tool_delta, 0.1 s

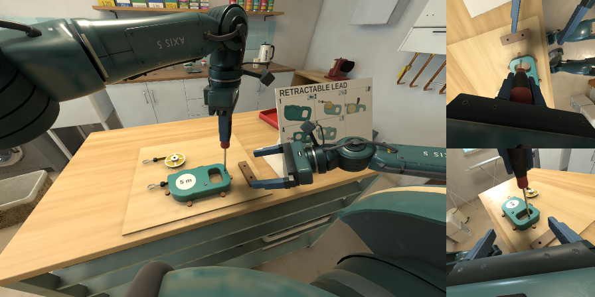R 93 291 285, -91 38 18, 20 1 98, 110. L 6 207 327, 1 100 0, -21 1 -98, 29. Base. Camera 399, 0 62 78, 100 0 0

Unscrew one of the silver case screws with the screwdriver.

R500500500 L500500504499500442472 B500500500
